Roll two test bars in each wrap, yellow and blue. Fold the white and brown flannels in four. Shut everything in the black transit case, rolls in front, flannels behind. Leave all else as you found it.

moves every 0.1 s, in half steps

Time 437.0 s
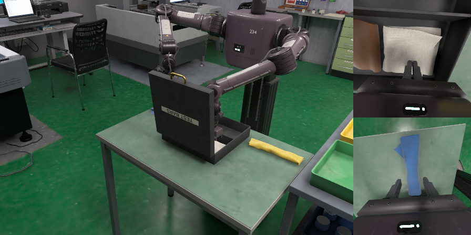C528 R492671615500600500567500574059e485569682 L540691529497600496574500433003e607585529

L503486501
L504478501
L505470503
L505468503
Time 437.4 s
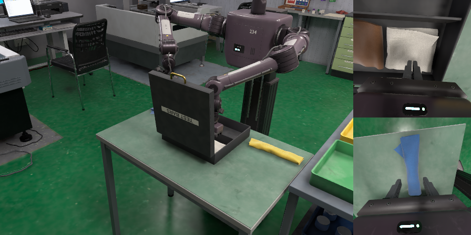C528 R492671615500600500567500574059e485569682 L540686529497600496574500433003e608582529

L509470501
L513470502500502500500
L520470502500504500505
L530468501501508497500e522476491
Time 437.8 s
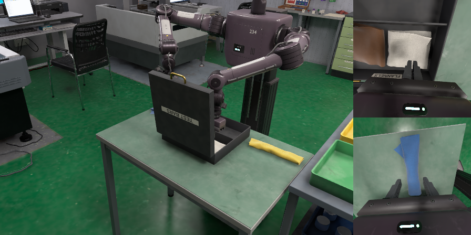C528 R492671615500600500567500574059e485569682 L543680529497600496573500431003e611579527

L539466502501512497507e523470493
L545466502503514497500
L547468502503516497503
L544474500503516497500
